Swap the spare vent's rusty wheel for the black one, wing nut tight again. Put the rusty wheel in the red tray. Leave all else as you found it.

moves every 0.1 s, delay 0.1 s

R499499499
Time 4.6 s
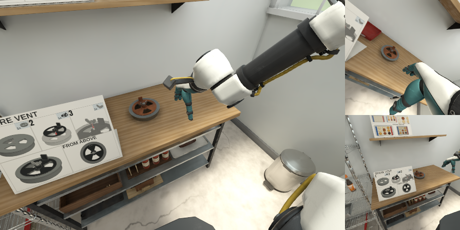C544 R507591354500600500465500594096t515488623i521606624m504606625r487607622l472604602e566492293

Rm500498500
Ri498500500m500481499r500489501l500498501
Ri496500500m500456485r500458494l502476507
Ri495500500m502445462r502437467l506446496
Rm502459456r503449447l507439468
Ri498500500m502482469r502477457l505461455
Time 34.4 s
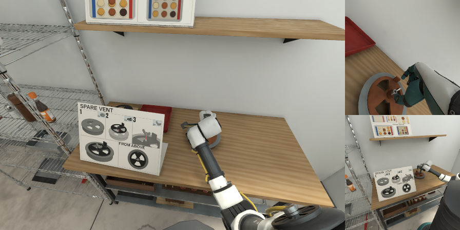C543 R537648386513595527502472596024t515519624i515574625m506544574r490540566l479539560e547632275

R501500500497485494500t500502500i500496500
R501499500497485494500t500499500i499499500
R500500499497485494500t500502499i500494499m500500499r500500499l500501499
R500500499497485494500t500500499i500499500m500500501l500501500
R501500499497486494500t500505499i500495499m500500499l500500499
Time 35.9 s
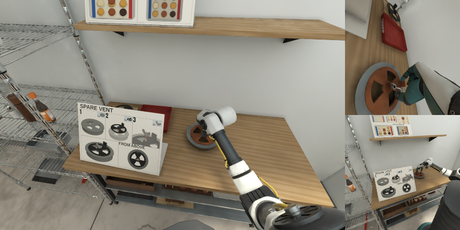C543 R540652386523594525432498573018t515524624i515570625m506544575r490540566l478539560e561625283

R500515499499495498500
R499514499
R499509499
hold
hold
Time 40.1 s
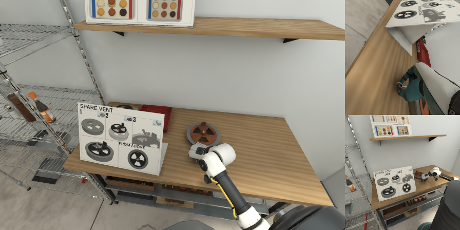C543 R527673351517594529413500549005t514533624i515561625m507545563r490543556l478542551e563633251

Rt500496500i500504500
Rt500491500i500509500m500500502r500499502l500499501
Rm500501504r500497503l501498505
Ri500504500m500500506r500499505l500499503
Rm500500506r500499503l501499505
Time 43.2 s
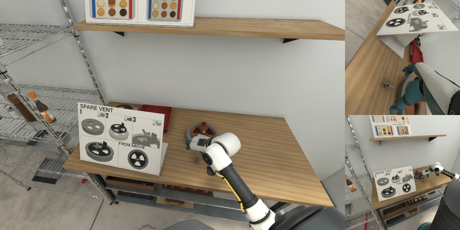C543 R527657351517594529413500549096t515488623i523606624m506601626r490540566l479539560e569630256

hold
hold
R504495515499500501500t500511501i500495501m500494500
R510491531497500502500t500512501i500488501m500488500
R515485544496500503500t500514501i500486501m500488500
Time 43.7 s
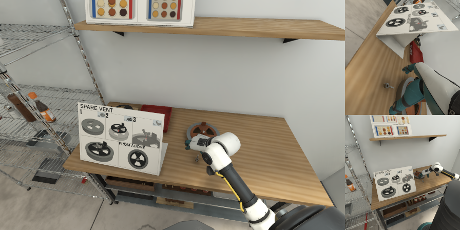C543 R528656355516594529413500549093t515494624i523602625m507602625r490540566l479539560e572628262

R517483548495500503500t500512500i501488500m500488500
R516483548495500503500t500513500i501489500m500488500
R514486544495500503500t500512500i500489500m500488500
R512492537496500502500t500512500i500488500m500488500
R510500530496500502500t500501500i499500500m500499500
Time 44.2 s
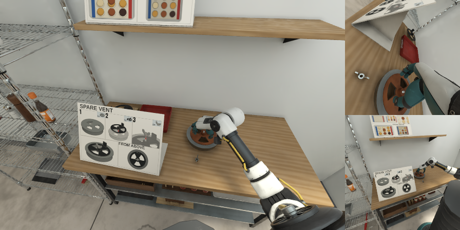C544 R536650377511597520413500549054t515513624i524582626m507582625r490540566l479539560e572620284

R507508523497500502500t500505500i500498500m500498500r500500499l500500499
R505511518498500502500t500502500i500495500m500495500r499500500l501500500
R503507509499500501500i500495500m500495500r500500501
R501502503t499500500i500499500m500499500r500500501l500500501
Rt500506499i500498499m500498499r500500499l500500499
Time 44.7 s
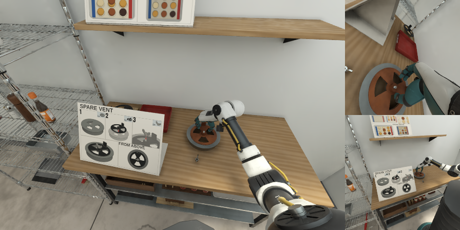C544 R540654386508599515413500549042t515518624i524576626m507576625r490540566l479539560e567617291

Rt500499500i500499500m500499500r500500499l499500500
Rt500503500i500497500m500497500l500500499
Rt500499500i500499500m500499500r500500501l500500501
hold
Rt500499500
hold
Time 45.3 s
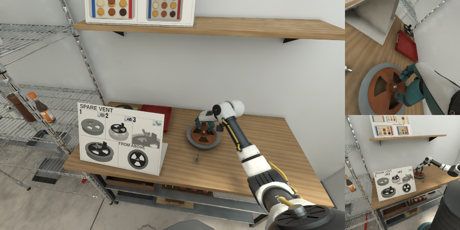C544 R540654387508598515413500549039t515520624i523574625m506574625r490540566l478539560e567618292

hold
hold
R500497498
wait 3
R500508498
R500517498
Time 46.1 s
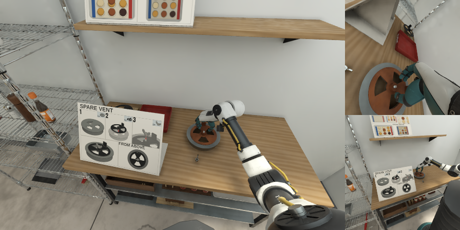C543 R540655386508598515413500549039t515520624i523574625m506574625r490540566l478539560e567618291

R499520498
R499515499
R499508499
hold
hold
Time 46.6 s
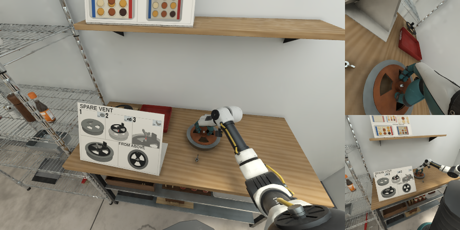C544 R540662386508598515413500549039t515520624i523574625m506574625r490540566l478539560e565619290

Rt500505500i500496500m500496500
hold
Ri500496500m500496500
Rt500504500i500496500m500496500
Rt500504500i500496500m500496500
Rt500504500i500496500m500496500
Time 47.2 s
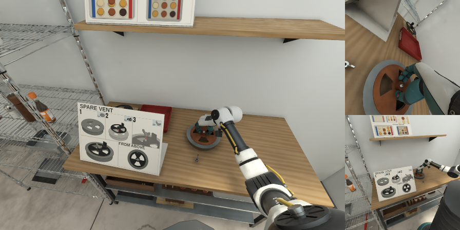C544 R540662386508598515413500549027t515526624i524568625m506568625r490540566l478539560e565619290

Rt500504500i500496500m500496500
Rt500504500i500496500m500496500
Rt500499500i500496500m500496500
Rt500504499i500498499m500498499l501500499
Rt501514496i499495498m500495497r500500497l501500498
Rt502523492i498491497m499491496l501500497
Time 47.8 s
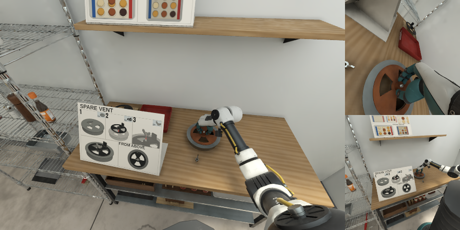C544 R540662386508598515413500549019t515529624i524563625m507564625r490540566l479539559e565619290

Rt502524492i498490497m499490496r500500497
R499498499m499489496r500500497l501500497
Ri499489497r500500497
Rr500500497l501500498
Rr500500497l500500498
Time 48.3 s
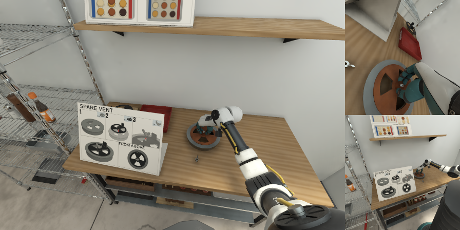C543 R540662386508598515413500549016t515531624i524562625m505563625r490540560l479539554e565619290

hold
Rr500501497l500500498
R499496499
R499486499
R500473499r499501499l500501499
R500464499
R501464498
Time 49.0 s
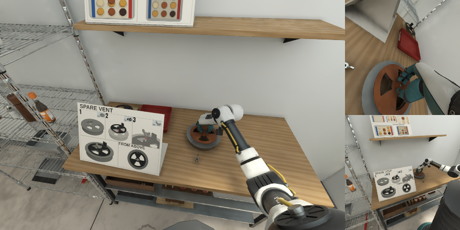C544 R540656386508598515413500549016t515532624i525563625m505563625r490541557l479540552e568617291

R506468497t502521492i497489496r500501499l500501499
R513474496500499500500
R523483494
R532489492500499500500
R542494490
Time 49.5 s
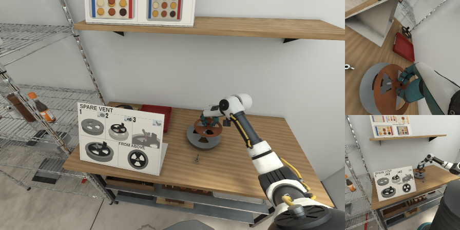C544 R547644385508598515413500548016t515532624i524563625m505563625r490542556l478541551e580610290

R547495490500499500500
R546496490500499500500
R538494491
R522495494
hold
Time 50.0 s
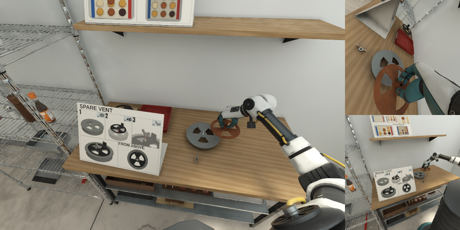C544 R568643380508598515412500547016t515532624i524563625m505563625r490542556l478541551e597595285

R499497499
hold
R499497499i498487495m501489495r500501499l500501500
B502500503
B506502513
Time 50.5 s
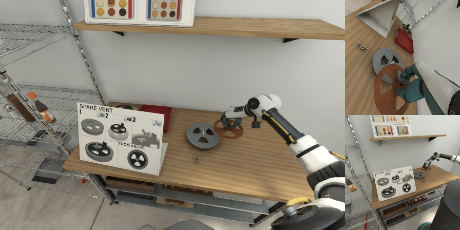C544 R569643380508599515412500547016t515532624i524563625m506563625r490543556l478542551e597595285

B512504528
B519507542
B525509554
B529510563
B533511571
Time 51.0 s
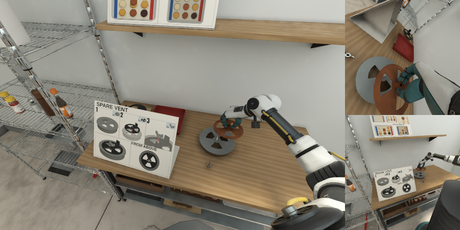C543 R568643381508598515412500547016t515532624i525562625m506563625r490543556l478542551e593596290

B534512573
B534513574
B531512570
B529511566
B525509556
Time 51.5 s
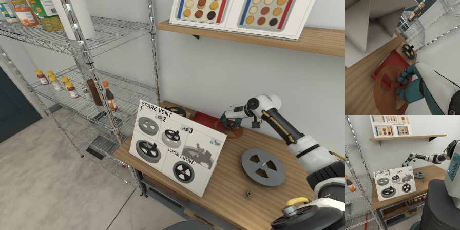C544 R569643380508599515412500547016t515532624i525563625m506563625r490543556l478542551e595595287

B520507544
B514505531
R501496497501500500500 B508502516
R501496497
hold
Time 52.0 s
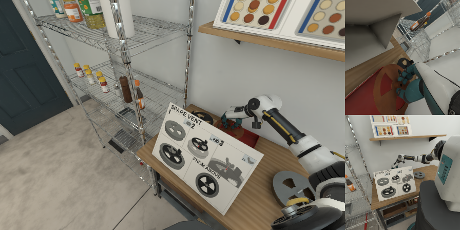C544 R570643379509598515412500547016t515532624i525563625m506563625r490543556l478542551e599595283

hold
hold
hold
hold
hold
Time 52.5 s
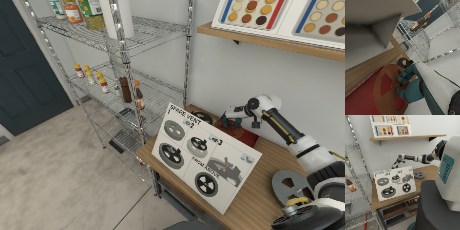C544 R569643380508598516412500547016t515532624i525563625m506563625r490543556l478542551e597595285

hold
R501498498
R511504498500501500500
R522512498
R527518498500502500500
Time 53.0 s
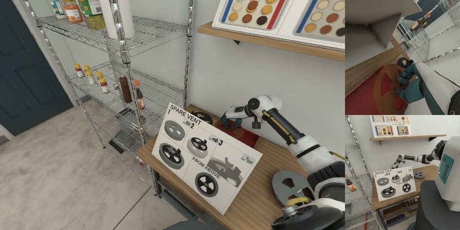C544 R572645380508598515412500548016t515532624i525563625m506563625r490543556l478542551e598595284

R523519499
R516519499
R509518499
R503511498
R500503498501501499500
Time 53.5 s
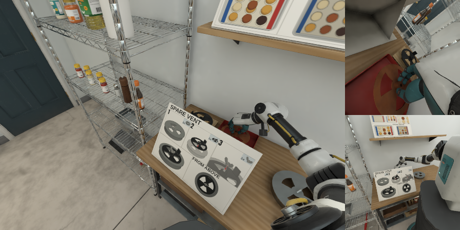C544 R581656380508599515413500549016t515532624i525563625m506563625r490543556l478542551e596598284

hold
hold
R499496499500500500500
hold
R499497499
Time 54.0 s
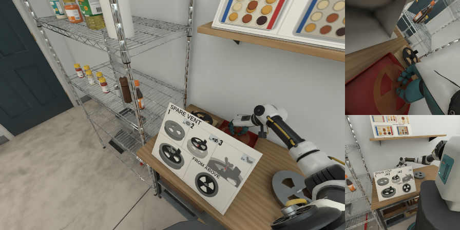C544 R582656380509598515413500550016t515532624i525563625m506563625r490543556l478542551e596597284

R499503498t503521493i497487496
R500512495
R501520495
R501523496
R499521498
